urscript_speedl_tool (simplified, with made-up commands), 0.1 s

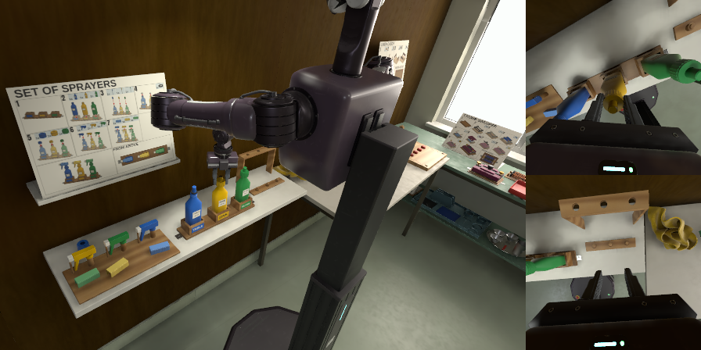R 191 639 1269, -13 98 13, 72 0 70, 40. L -73 703 1035, 0 100 0, 97 0 25, 35. Base. Camera 1691, 7 53 84, 99 -13 0

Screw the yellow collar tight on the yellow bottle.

right: speedl(in_tool([0.000, 0.000, 0.000, 0.00, 0.00, 0.00]), a=5)
right: rq_move(162)
left: speedl(in_tool([0.000, 0.000, 0.000, 0.00, 0.00, 0.96]), a=5)
left: rq_move(198)
set_base([0.000, 0.000, 0.00])
